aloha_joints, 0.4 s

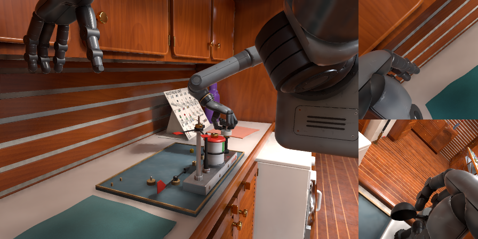R joints 82 82 -98 105 121 -104 -152, 403 -370 133, -14 4 -99, -99 -11 13, 5, tips 17 31 107, 25 62 109, 6 44 72, -13 40 65. L joints 61 138 -39 141 114 -54 35, 429 335 398, 0 0 -100, -100 0 0, 96, tips 17 13 122, 29 -106 123, 6 -107 125, -18 -107 121. Torso joints 762. Base. Camera 48 630 390, 49 -85 -20, -87 -50 -1
[1.064, 2.415, -0.677, 2.461, 1.994, -0.936, 0.607, 1.00, 0.017, 0.013, 0.122, 0.029, -0.106, 0.123, 0.006, -0.107, 0.125, -0.018, -0.107, 0.121, 1.432, 1.429, -1.704, 1.837, 2.109, -1.809, -2.659, 0.06, 0.017, 0.031, 0.107, 0.025, 0.062, 0.109, 0.006, 0.044, 0.072, -0.013, 0.040, 0.065, 0.762, 0.000, 0.000, 0.000]

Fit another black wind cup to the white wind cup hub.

[1.066, 2.418, -0.679, 2.462, 1.996, -0.935, 0.605, 1.00, 0.017, 0.013, 0.122, 0.029, -0.106, 0.123, 0.006, -0.107, 0.125, -0.018, -0.107, 0.121, 1.458, 1.458, -1.684, 1.857, 2.131, -1.849, -2.646, 0.07, 0.017, 0.030, 0.107, 0.025, 0.062, 0.109, 0.006, 0.044, 0.074, -0.013, 0.040, 0.066, 0.763, 0.000, 0.000, 0.000]
